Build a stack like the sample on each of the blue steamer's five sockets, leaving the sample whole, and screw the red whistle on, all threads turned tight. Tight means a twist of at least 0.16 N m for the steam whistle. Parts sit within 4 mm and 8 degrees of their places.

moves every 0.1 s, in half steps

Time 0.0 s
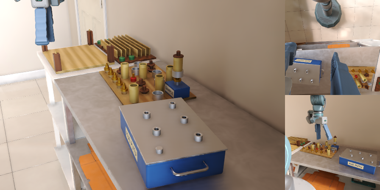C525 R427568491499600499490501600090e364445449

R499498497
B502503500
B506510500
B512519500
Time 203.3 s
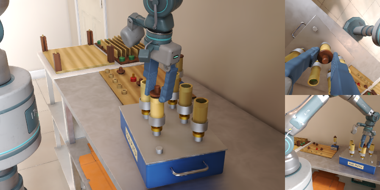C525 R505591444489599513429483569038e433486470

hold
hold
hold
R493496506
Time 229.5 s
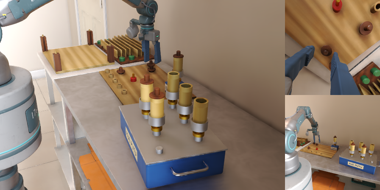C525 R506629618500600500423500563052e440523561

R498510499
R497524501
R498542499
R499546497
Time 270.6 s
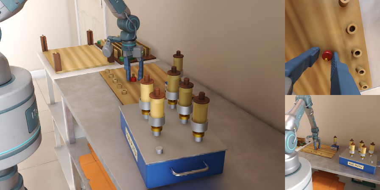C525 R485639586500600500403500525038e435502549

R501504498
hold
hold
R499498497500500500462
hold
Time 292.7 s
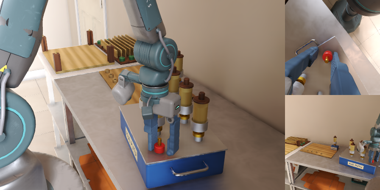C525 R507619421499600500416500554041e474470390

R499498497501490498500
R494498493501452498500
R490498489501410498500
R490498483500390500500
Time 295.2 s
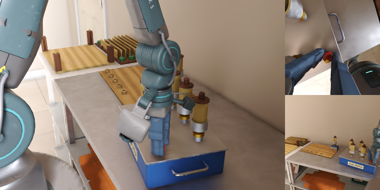C525 R508619416500600499465499406026e475470388

R489498506504612502500
R492498509504612500500
R493498510504612500500
R497498512504612500500
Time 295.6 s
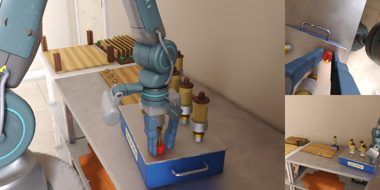C525 R506619418500600499403499475026e474470389

R499498513503612499500
R502498512503612499500
R504498511503604499515
R504498506503564499500
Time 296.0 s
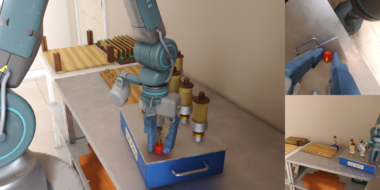C525 R506619420499600499414500550036e474470390

R502498501503522497500
hold
R502498496501492498500
R494498493500452500500
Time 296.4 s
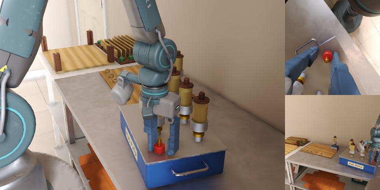C525 R506619421500600500413500548041e474470390

R490498489500410500500
R492498483501390498500
R497498481499386497500
R502498481498388499500
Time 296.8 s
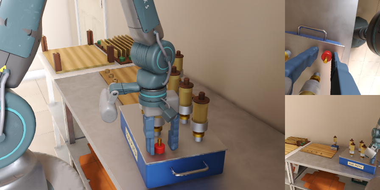C525 R506619417500600500405500469041e474470389

R505498483498388499500
R509498484500388500500
R512496488500388500500
R515496491499388497500
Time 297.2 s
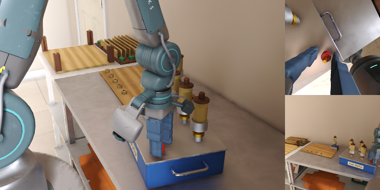C525 R508619415499600500460500408041e475470387

R513498495499388497500
R513498501499390497500
R512498507498398499460
R507498505500436500500
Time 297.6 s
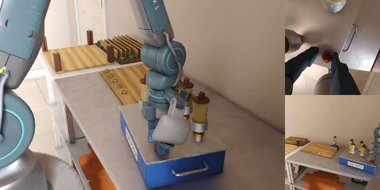C525 R511619416500600500536500407037e476470388

R500498500500478500500
R498498499501498498500
hold
hold
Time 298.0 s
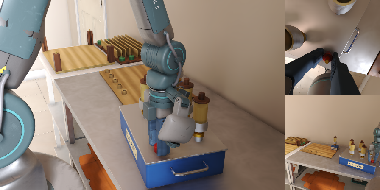C525 R511619416500600499540499408026e476470388

R493498497502546501500
R488498497502594501500
R486498498502612501500
R487498501502612501500
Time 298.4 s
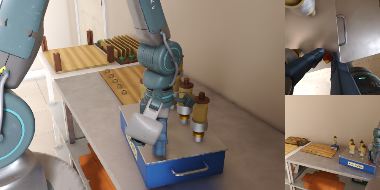C525 R509619416500600499474499403026e475470388

R488498503502612501500
R489498506504612502500
R492498509504612502500
R493498510504612500500
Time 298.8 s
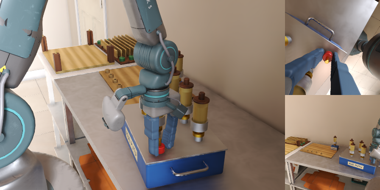C525 R507620417500600499411499455026e474470389

R495498511503612499500
R499498513503612499500
R502498512503610499500
R504498511503604499515
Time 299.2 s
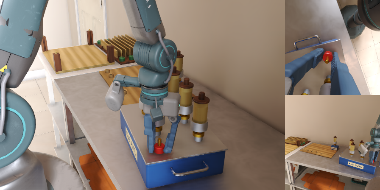C525 R506620420499600499407500536026e474470390

R504498506503566499500
hold
hold
hold
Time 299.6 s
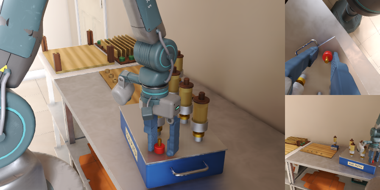C525 R506620421499600499416500554041e474471390

hold
R501498498501492498500
R496498494501452498500
R490498489501410498500
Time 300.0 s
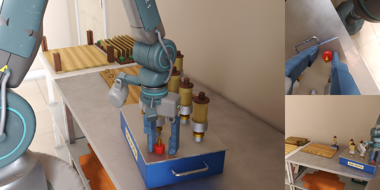C525 R506620420500600500405500532041e474470390

R489498484500390500500
R494498482500386500500
R503498482499388497500
R508498482499388497500
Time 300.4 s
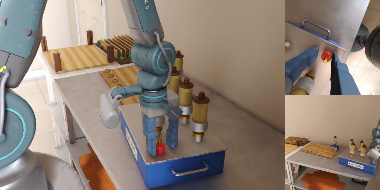C525 R506620417500600500414500450041e474470389

R509498484498388499500
R510498487498390499500
R513496490498390499500
R513496495498388499500
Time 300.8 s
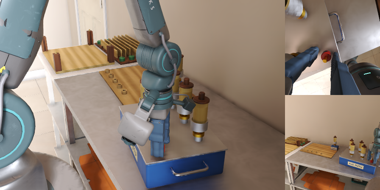C525 R509619415500600500480500402041e475470387

R514498502500388500500
R512498507501396498460
R507498505501436498500
R500498500500478500500
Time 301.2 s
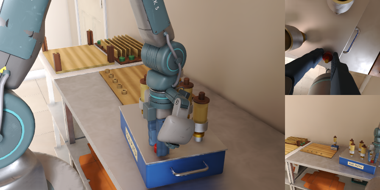C525 R511620416500600500540500408027e476470388

hold
R499498497501500498500
hold
hold
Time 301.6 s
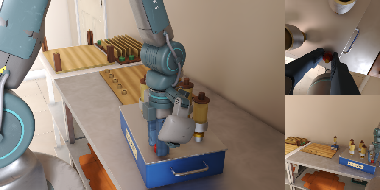C525 R511620416500600500540500409026e476470388

R493498497502550501500
R488498497502598501500
R486498498502614501500
R486498503502614501500
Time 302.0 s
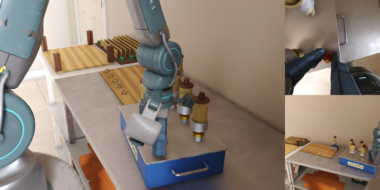C525 R509620416501600499473499404026e475470388

R487498505504616502500
R489498506504610502500
R493498506504584502500
R496498505503556499500
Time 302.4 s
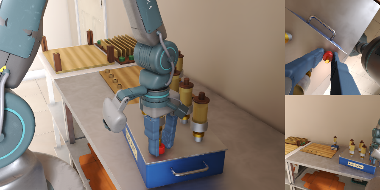C525 R507620417500600499417499445026e475470389

R497498503503542499500
R498498504503540499500
R498498504503540499500
R498498504503540499500
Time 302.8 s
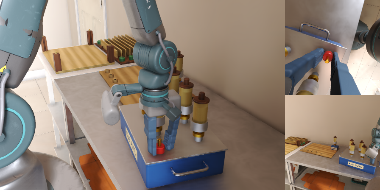C525 R506620418500600499404499473026e474470389

R498498504503540499500
R500498504503542499500
R500498504503542499500
R500498504501540498500
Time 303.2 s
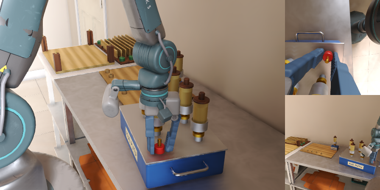C525 R506620419500600500400500504026e474470390

R501498503501540498500
R501498503503540499500
R501498503501540498500
R501498503501540498500
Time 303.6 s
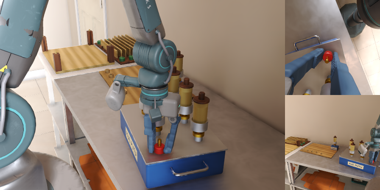C525 R506620420500600500406500534026e474470390

R503498503503540499500
R503498503500538500500
R502498501500522500500
hold
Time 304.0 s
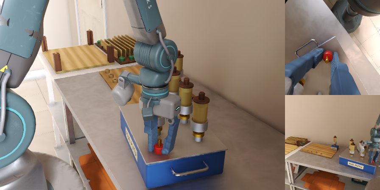C525 R507620421499600500416500554026e475471391

R501498498501500498500
hold
hold
R499498497500500500500
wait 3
R499498497500498500515
hold
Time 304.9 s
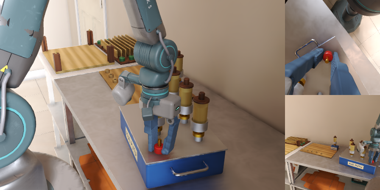C525 R507620421500600500416500554026e474471391

hold
R499498497
R499498497500496500500
R495498496501466498500
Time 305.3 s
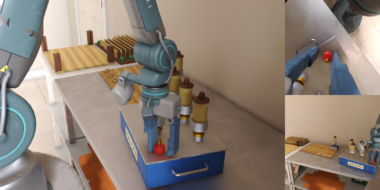C525 R507620421500600500414500551041e474471391

R491498492501428498500
R488498486500408500500
R494498484500404500500
R499498482500404500500
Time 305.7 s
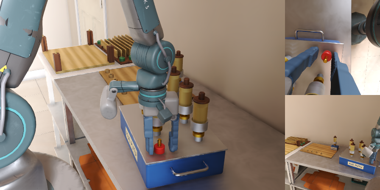C525 R505620418500600500401500485041e474470389

R503498484498404499500
R506496485499406497500
R506496487501406498500
R507498488500404500500
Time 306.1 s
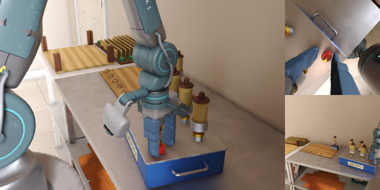C525 R507620415500600501436501423041e474469388

R511498490498404499500
R513498495498404499500
R512498503499406497460
R507498503499438497500
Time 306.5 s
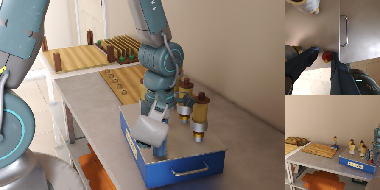C525 R510620415500600500500500400037e476470388

R502498501500476500500
hold
hold
hold
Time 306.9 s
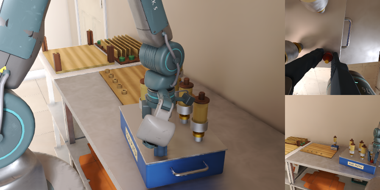C525 R510620416500600499505499400026e476470388

R496498498503520499500
R494498499503538499500
R494498499503544499500
R494498499502544501500
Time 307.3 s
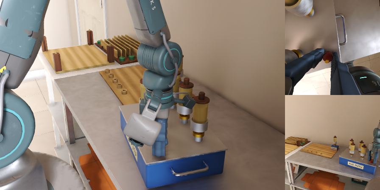C525 R509620416500600499482499402026e476470388

R494498499502544501500
R496498500502544501500
R495498502502544501500
R495498502503544499500
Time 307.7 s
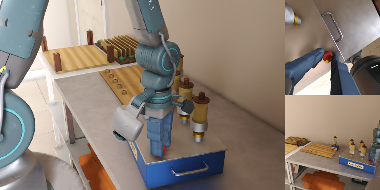C525 R508620416500600499447499415026e475470388

R495498502503544499500
R495498502502544501500
R495498502503544499500
R497498503503542499500
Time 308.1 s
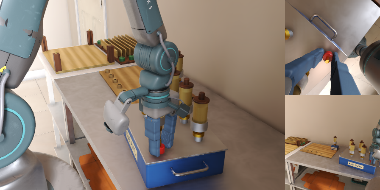C525 R507620417500600499422499437026e475470389

R497498503502542501500
R497498503503542499500
R499498497500488500500
hold
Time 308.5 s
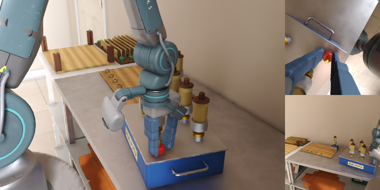C525 R507620417500600499417499444026e475470389

hold
hold
hold
R498498499501510498500
R497498501501522498500
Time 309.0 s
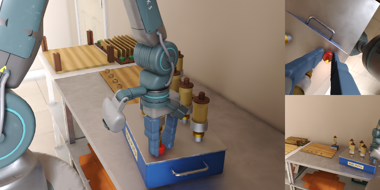C525 R507620417500600499416500445026e475470389

R497498503503528499500
R497498503503528499500
R497498501503518499500
hold
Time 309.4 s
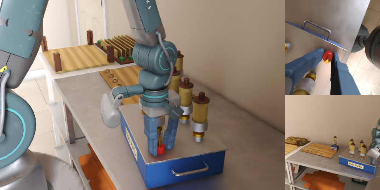C525 R506620417500600499408500460026e474470389

hold
R498498499500502500515
hold
hold
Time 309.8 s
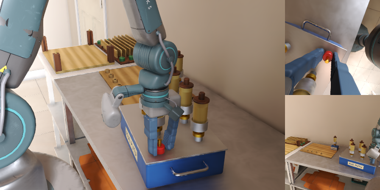C525 R506620417500600499408499461027e474470389

hold
R501498498
hold
R499496497
R495494496
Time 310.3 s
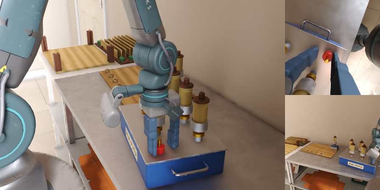C525 R506620417500600500408500461041e474470389

R493486495
R494472498
R496444498
R499412497
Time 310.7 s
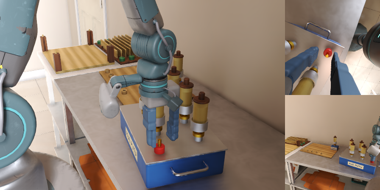C525 R506611417500600500408500461041e469467385

R497390497
R497378497
R493380495500500500540
R486390487500500500540
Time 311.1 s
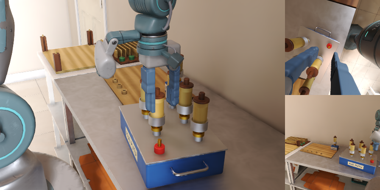C525 R505586417501600500408501461042e453459370

R467416471500500500540
R442448447499500502540
R428474434499500502520
R426490434
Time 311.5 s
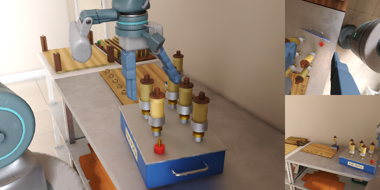C525 R493576406501600501408501461090e436457355

R439498445
R457500462
R476500479
hold
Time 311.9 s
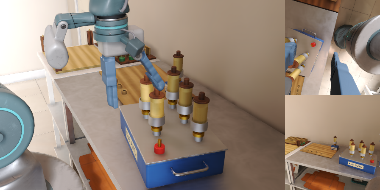C525 R485576399500600500408501461090e426458346

hold
hold
R498498499
hold
R496498500
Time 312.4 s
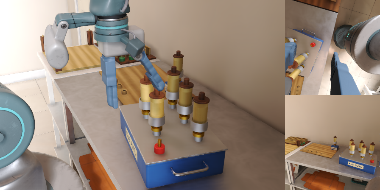C525 R485576399500600500408500461090e426458346

hold
hold
hold
hold
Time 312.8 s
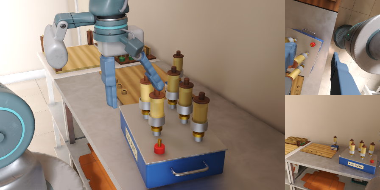C525 R485576399500600500408500461090e426458346

hold
hold
hold
hold
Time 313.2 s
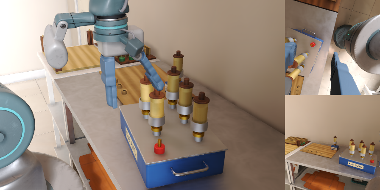C525 R485576399500600500408500461090e426458346

done
